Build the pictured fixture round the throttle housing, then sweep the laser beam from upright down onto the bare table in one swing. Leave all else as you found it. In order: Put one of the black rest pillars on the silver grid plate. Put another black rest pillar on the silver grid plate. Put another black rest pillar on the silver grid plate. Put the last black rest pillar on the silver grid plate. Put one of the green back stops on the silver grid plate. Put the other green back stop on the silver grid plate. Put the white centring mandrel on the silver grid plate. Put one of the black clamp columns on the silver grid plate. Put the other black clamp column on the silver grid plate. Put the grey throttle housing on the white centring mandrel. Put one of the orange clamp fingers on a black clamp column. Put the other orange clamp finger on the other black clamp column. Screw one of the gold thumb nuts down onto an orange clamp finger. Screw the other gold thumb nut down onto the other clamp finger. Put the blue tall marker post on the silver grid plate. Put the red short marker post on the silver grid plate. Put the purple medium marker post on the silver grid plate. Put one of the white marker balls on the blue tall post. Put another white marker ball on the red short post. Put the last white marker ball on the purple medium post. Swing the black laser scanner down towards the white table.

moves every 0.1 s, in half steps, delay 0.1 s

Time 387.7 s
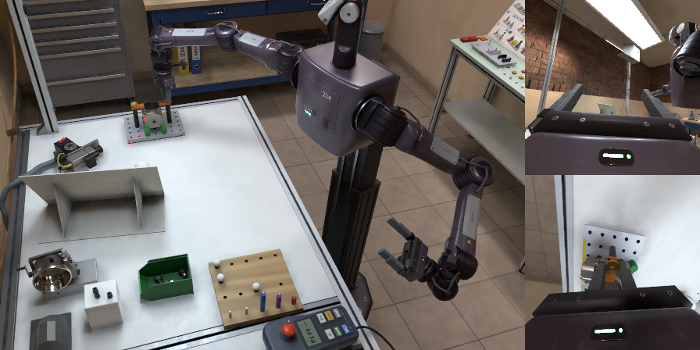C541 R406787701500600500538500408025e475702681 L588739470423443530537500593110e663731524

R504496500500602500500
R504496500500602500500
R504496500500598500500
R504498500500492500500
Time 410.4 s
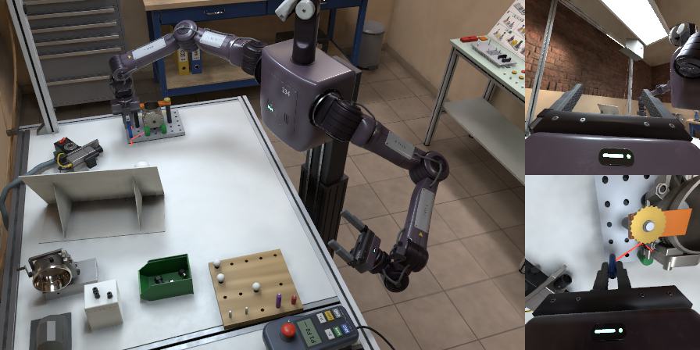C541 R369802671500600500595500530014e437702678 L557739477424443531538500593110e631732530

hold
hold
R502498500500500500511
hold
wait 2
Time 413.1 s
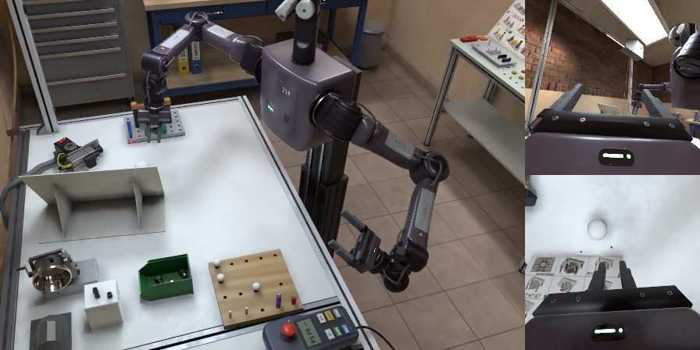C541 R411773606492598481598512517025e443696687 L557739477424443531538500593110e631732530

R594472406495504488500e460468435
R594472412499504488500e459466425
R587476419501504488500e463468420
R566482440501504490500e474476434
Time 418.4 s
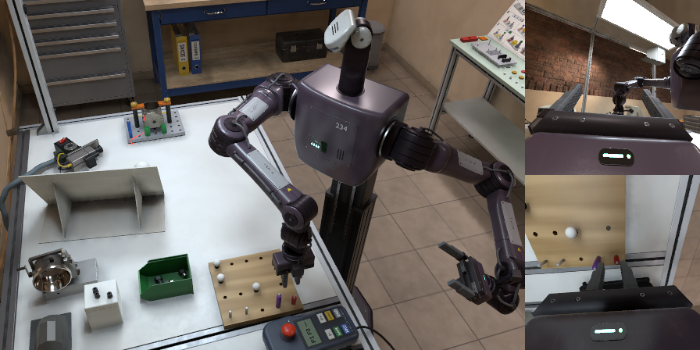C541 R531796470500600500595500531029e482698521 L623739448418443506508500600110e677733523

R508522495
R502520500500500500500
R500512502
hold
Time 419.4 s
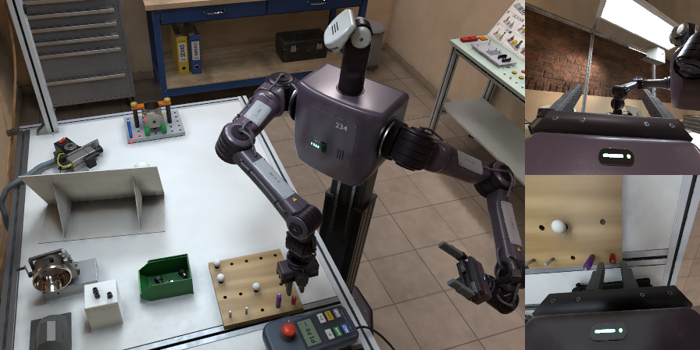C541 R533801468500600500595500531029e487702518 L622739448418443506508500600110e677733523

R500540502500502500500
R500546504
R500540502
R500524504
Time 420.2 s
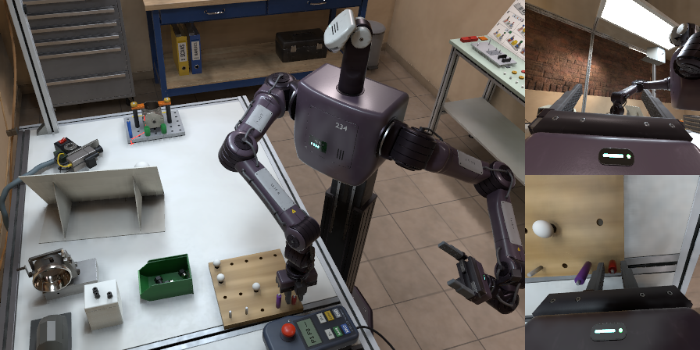C541 R533812468500600500595500530029e489709518 L622739448418443506508500600110e677733523

R500498502500500500500
hold
hold
hold
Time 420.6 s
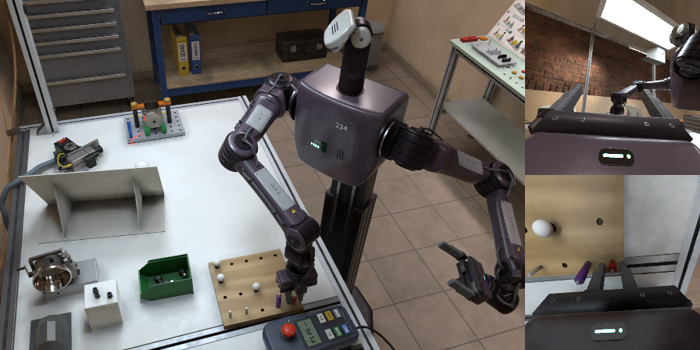C541 R533812468500600500595500530014e489709517 L622739448418443506508500600110e677733523

hold
hold
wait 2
R500482504
R496462506
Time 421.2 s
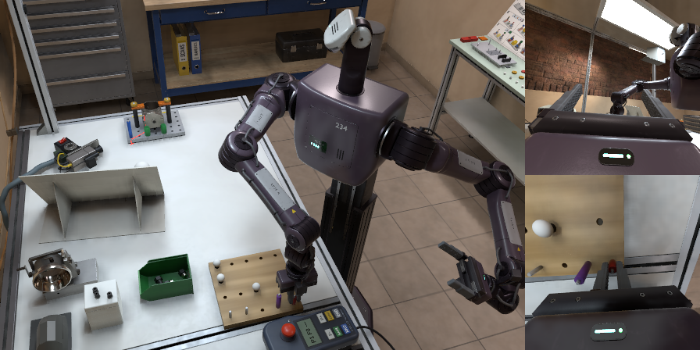C541 R533811468500600500595500530013e489709517 L622739448418443506508500600110e677733523

R481446517500498500500e475462510
R464438532500496500500e455456521
R441434550498494498500e429450544
R422436565498494498500
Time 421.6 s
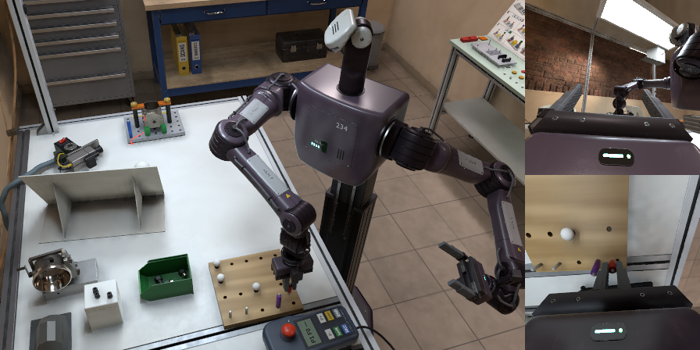C541 R526798474500600499595500532013e478698524 L623739448418443506508500600110e677732523

R415436571498492498500
R413436573496490498500
R413438573494492496500
R415438571490492495500e431466618
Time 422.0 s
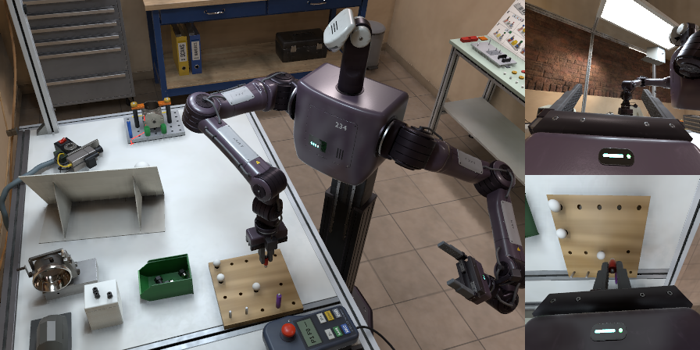C541 R509785487502600496593500538013e463691538 L622739448418443506508500600110e677732522

R415438571488492495500e439464634
R416438569486492495500
R420442565486492495500
R426446560488492495500
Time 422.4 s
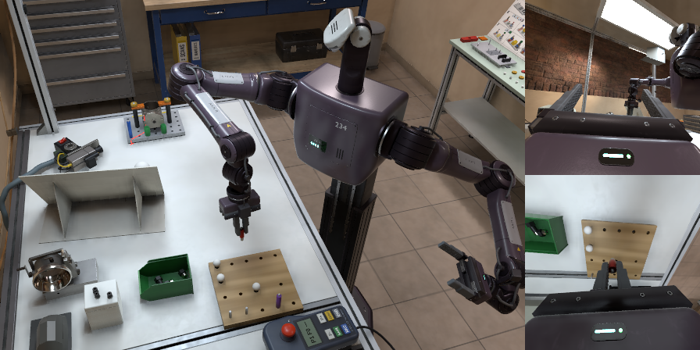C541 R488770503507599485590500544013e447685576 L622739448418443506508500600110e677732522

R443460545490494495500
R464474530494496498500
R483488515
R496496504500500500500
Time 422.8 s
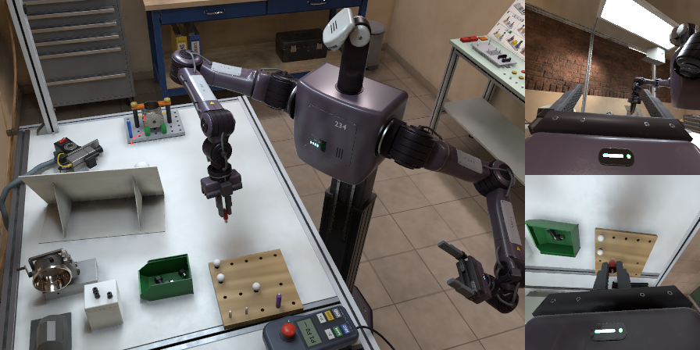C541 R479764510510598480588500547013e446686592 L622739448418443506508500600110e677732522

hold
hold
hold
B498494497
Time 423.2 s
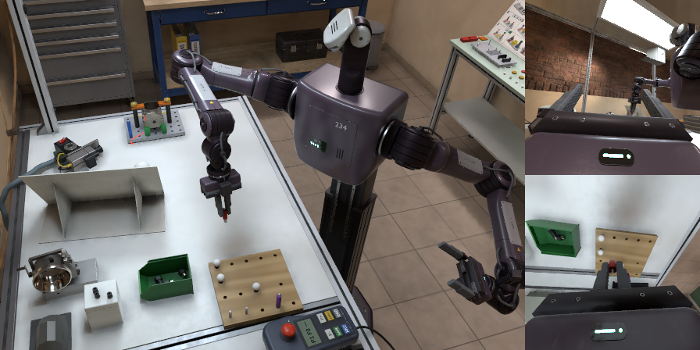C541 R479764510510598480588500547013e446686592 L622739448418443506508500600110e677732522

B495483492
B491471487
B487460483
R493500514 B484451478
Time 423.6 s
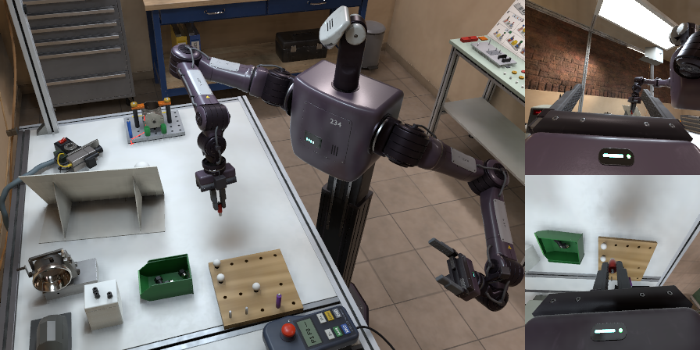C541 R471764523509598480590500543013e441687608 L612739456418443509512500599110e669732529

B482445475
B480442474
B480440473
B480441473
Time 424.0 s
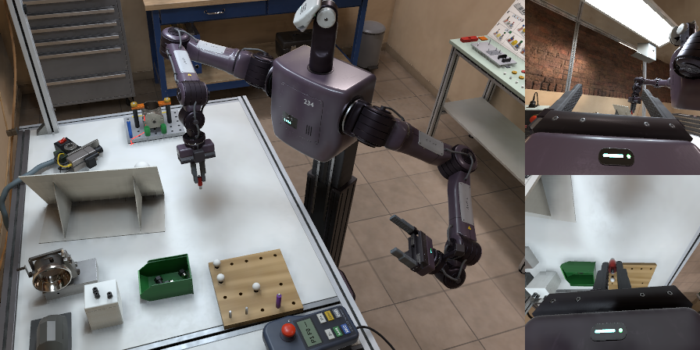C541 R455764551508597479593500537013e432686631 L591739474419443515518500598110e655732540

B481445475
B484452478
B487460482
B490469486
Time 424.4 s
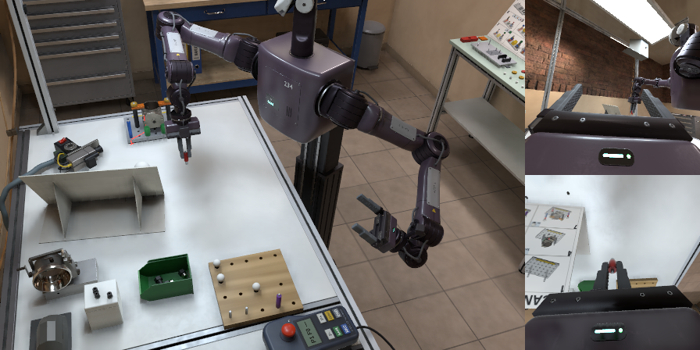C541 R440764583506597478596500530013e423686668 L569738496420443522526500597110e637732557

B494481491
B498492496
hold
hold
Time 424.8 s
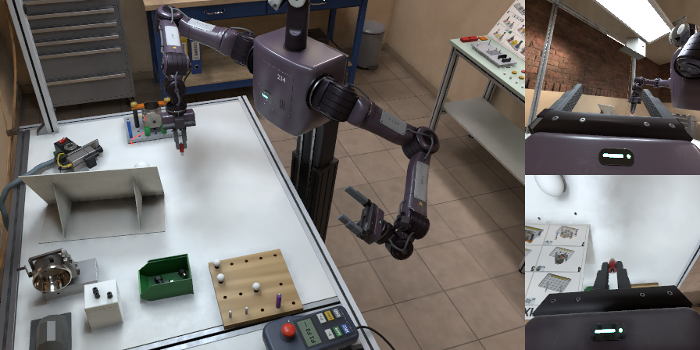C541 R437764589506597479596500528013e421686675 L565739499421443523528500596110e633732560

hold
hold
hold
hold
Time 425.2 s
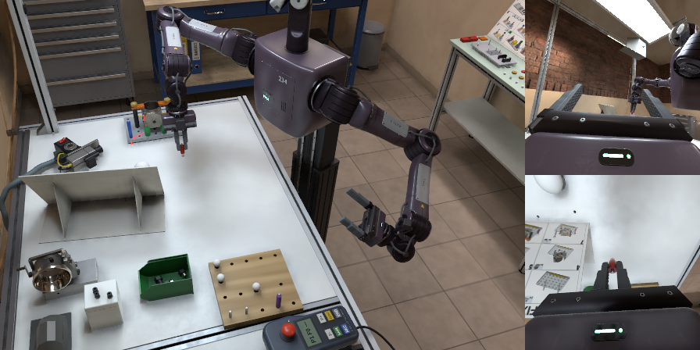C541 R437764589506598479596500528013e421686675 L565739499421443523528500596110e633732561

hold
hold
R480502507498498502500
R455504517496496506500
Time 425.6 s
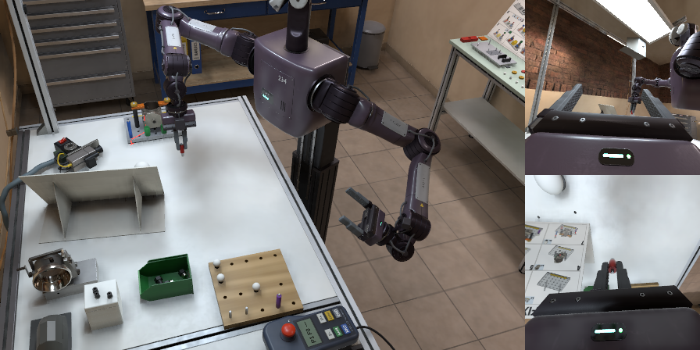C541 R436764589505597478596501529013e421687676 L565739499421443523528500596110e633732561

R424506531491494509500
R397508542491494513500
R385512551493492516500
R384512559497492516500
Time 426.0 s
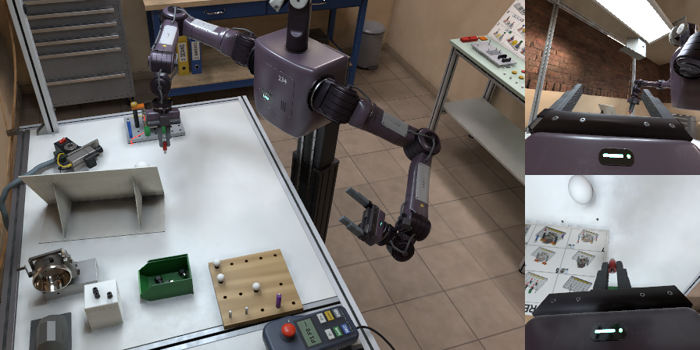C541 R418766595499596473594510532013e424690685 L565739499421443523528500596110e633732561

R387512569501492516500e521512541
R395512580507492516500
R402512590509492515500
R410512599511494513500
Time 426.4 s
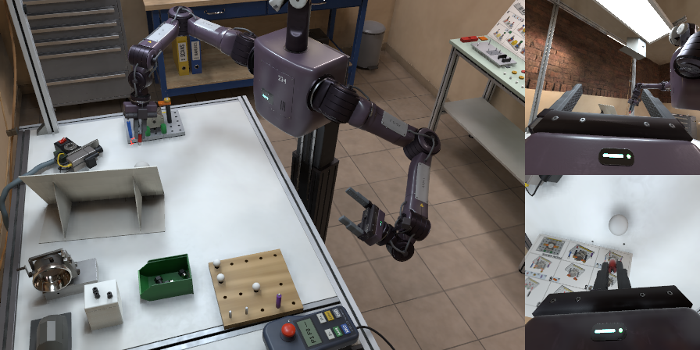C541 R391769613489596476590520540013e430695696 L565739499421443523528500596110e633732561

R417512605511494511500
R423512609513492509500
R431512614514492507500
R437510616514492507500
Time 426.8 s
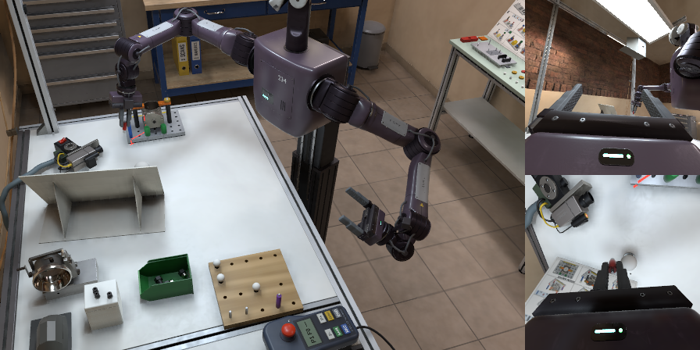C541 R375772634485597483586522546013e433698701 L565739499421443523528500596110e633732561

R446510619512492505500
R454512623512494503500
R464512628512494503500
R470512628512492501500
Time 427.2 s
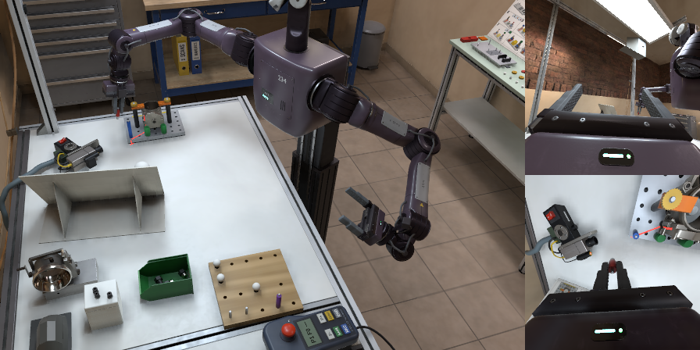C541 R364775660483598490583519552013e436700705 L565739499421443523528500596110e633732561

R476522627512492497500
R482536621510494495500
R491562608509494491500
R498580594507494484500
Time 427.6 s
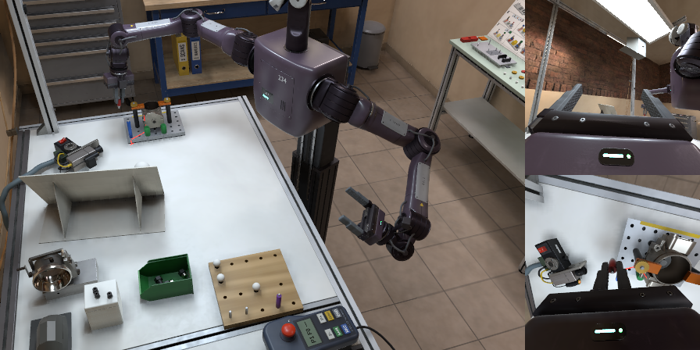C541 R358782688487599497581512558013e438701707 L565739500421443523528500596110e633732561

R501582574505496484500
R502574556503496488500
R504556534500498492500
R505536516500500496500
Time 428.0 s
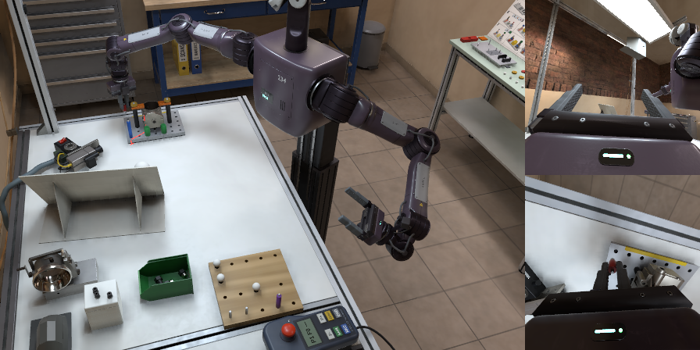C541 R358800703498600500579501561013e430703697 L564739499421443523528500596110e633732561

R506524506502500498500
R506520504
hold
R502502498
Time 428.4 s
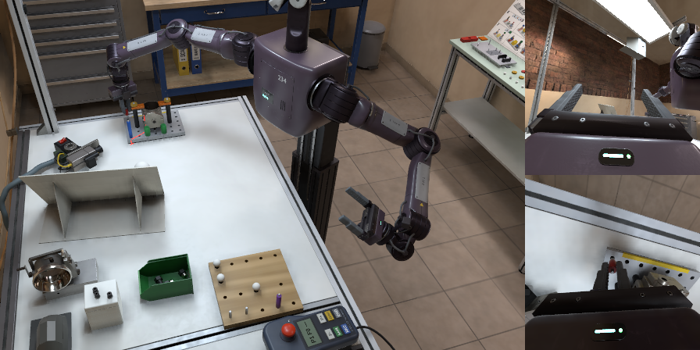C541 R359805704500600500579500561013e427707693 L565739500421443523528500596110e633732561

hold
hold
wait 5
R504496500
hold
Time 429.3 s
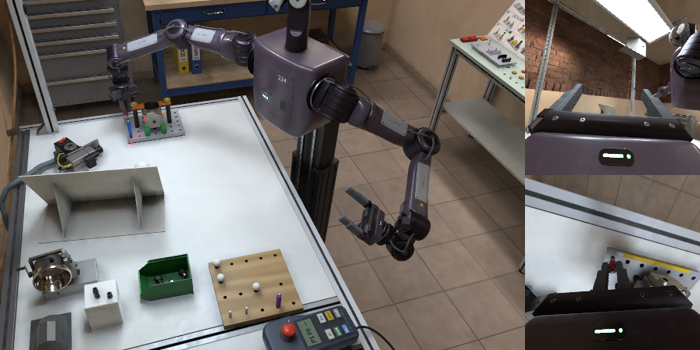C541 R359805704500600500579500561013e427707693 L565739499421443523528500596110e633732561

hold
hold
R502498500
R502500500
R502504502
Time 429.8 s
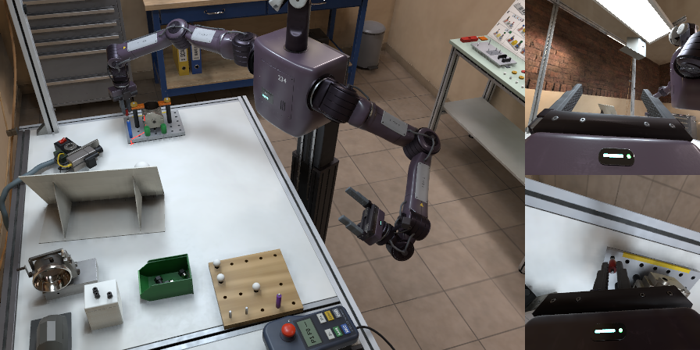C541 R359805704500600500579500561013e427707693 L565739499421443523528500596110e633732561

R502508502
R502508500
R502508498
R502508500
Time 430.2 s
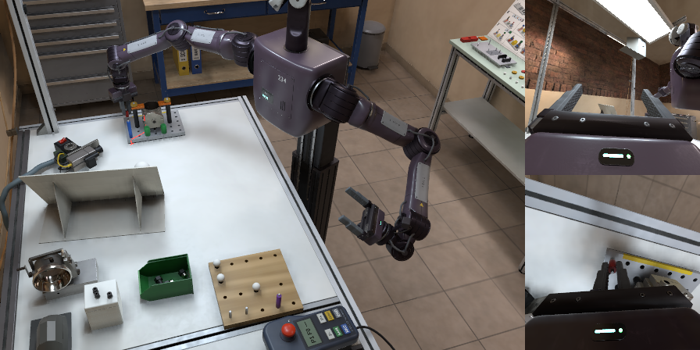C541 R359808704500600500579500561013e427708692 L565739499421443523528500596110e633732561

R502508500
R502508500
R502510500
R502510500
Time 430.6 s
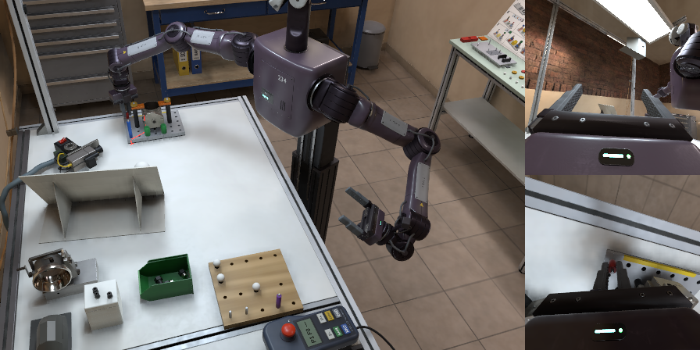C541 R359810704500600500579500561013e426709691 L565739499421443523528500596110e633732561

R502508500
R502506500
R502498500
hold
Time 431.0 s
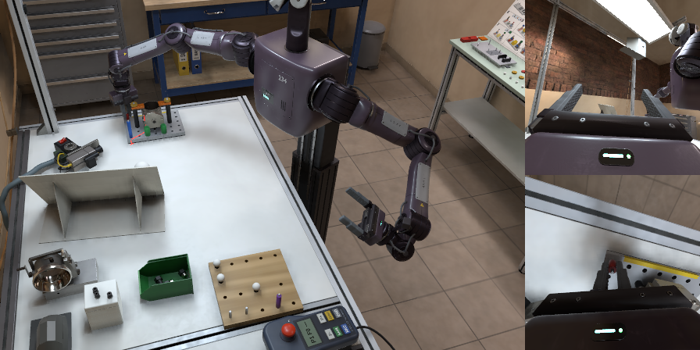C541 R359811704500600500579500561013e426710690 L565739499421443523528500596110e633732561

hold
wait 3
R502498500500500500511
hold
hold
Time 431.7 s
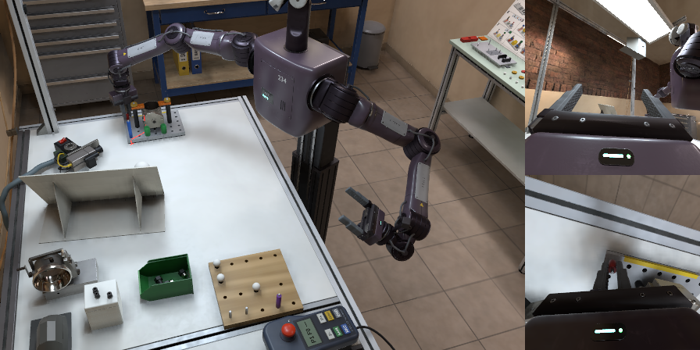C541 R359811704500600500579500561013e426710690 L565739499421443523528500596110e633732561

hold
hold
hold
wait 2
R504480500
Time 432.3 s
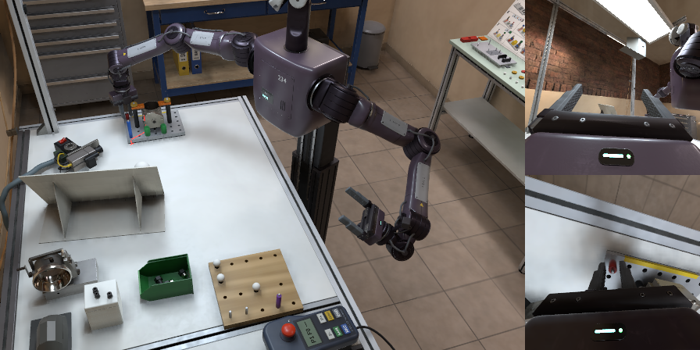C541 R358811704500600500579500561024e426710690 L565739499421443523528500596110e633732561

R504458498
R503438490498500504500
R501424478498502508500
R501408456497504512500
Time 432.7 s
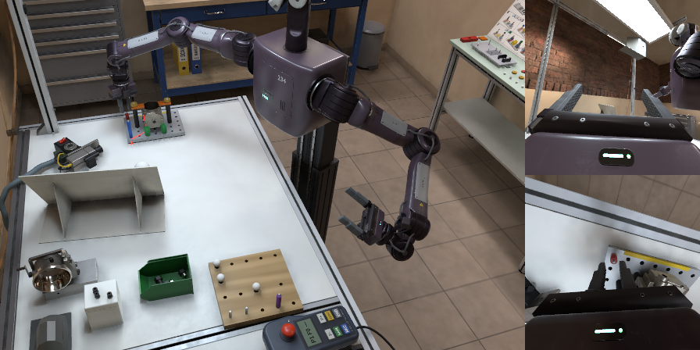C541 R358799702497600499580503560024e430704698 L565739500421443523528500596110e633732561

R500398436497504516500
R503404416497506518500
R508420400495508516500
R513446385491508509500
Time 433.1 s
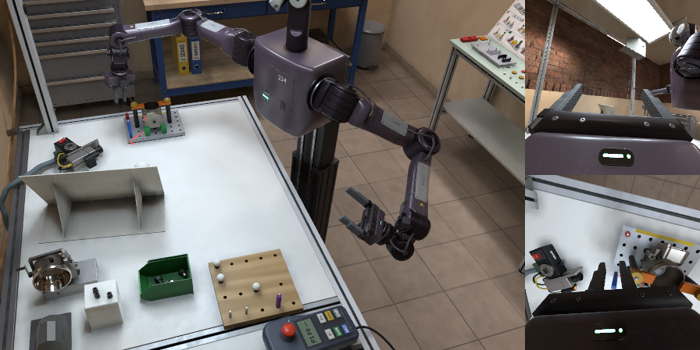C541 R359781687486599497581513557024e438702707 L565739500421443523528500596110e633732561

R520468375490510503500
R528480373488510501500
R534486376488510499500
R544488378486508497500
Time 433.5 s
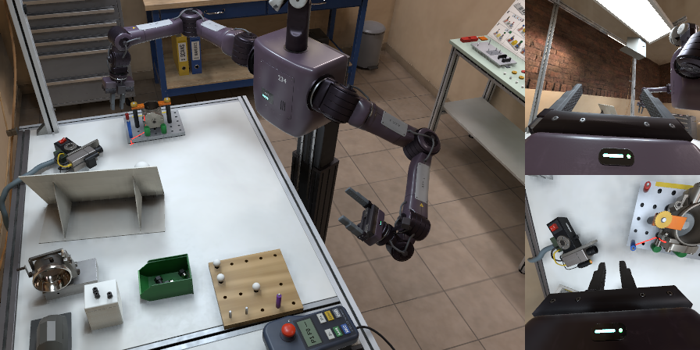C541 R364773657482598491585520549024e436701705 L565739499421443523528500596110e633732560

R552486379486508497500
R559486383486510495500
R565486386486510495500e481488477 Le500500498
R573488390486510493500e482486475
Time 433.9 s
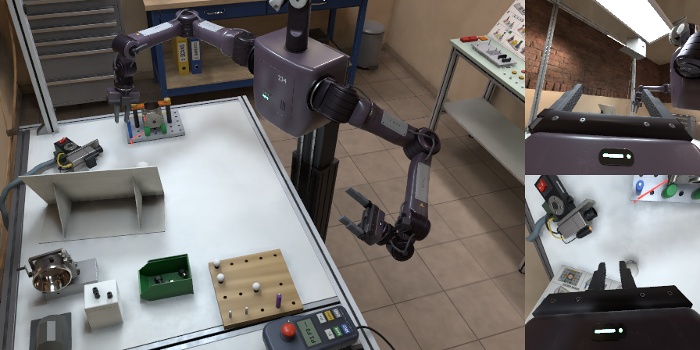C541 R375771634483597483588522541024e434700702 L565739499421443523528500596110e633732561

R579486397487510491500
R588488403489510487500
R592488410489510487500
R597488416491510485500
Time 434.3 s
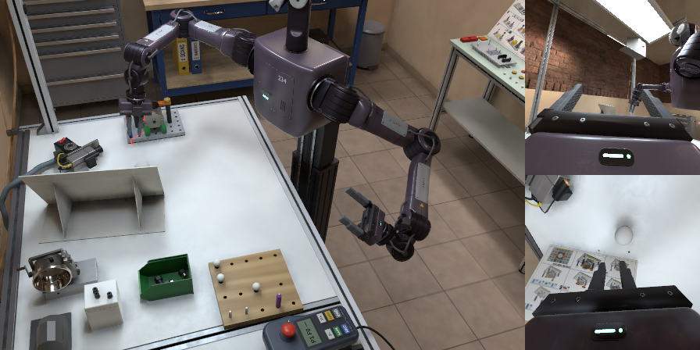C541 R393768611489596476593519533024e429698696 L565739499421443523528500596110e633732560

R605488422493510484500e478484465
R612488433497510484500
R616486445501512484500
R615488455505512484500
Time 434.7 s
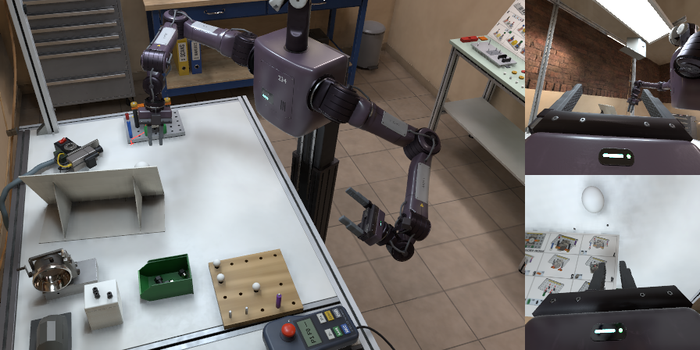C541 R420766593498596474597508523024e423694685 L565739499421443523528500596110e633732560

R607490463509510487500e478468433
R580492475507508488500e488466443
R551494485504506492500e494474462
R526496496
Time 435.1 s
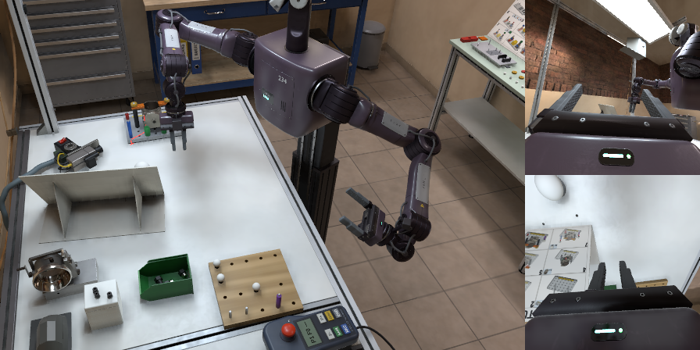C541 R437764587504598478598500517024e420689675 L565739499421443523528500596110e633732560

hold
hold
hold
hold
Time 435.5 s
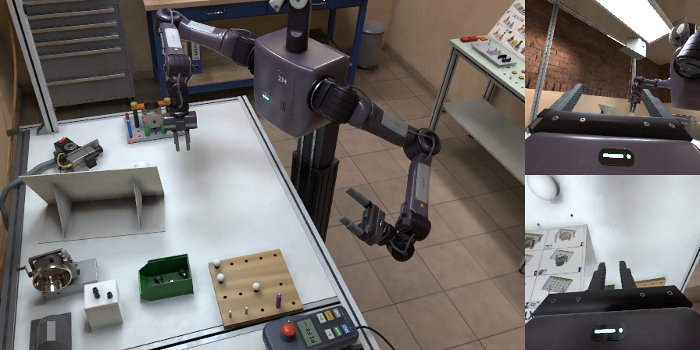C541 R439764587505598479599499517024e420688673 L565739499421443523528500596110e633732561

hold
R500500502
R500500504
hold
R500500504
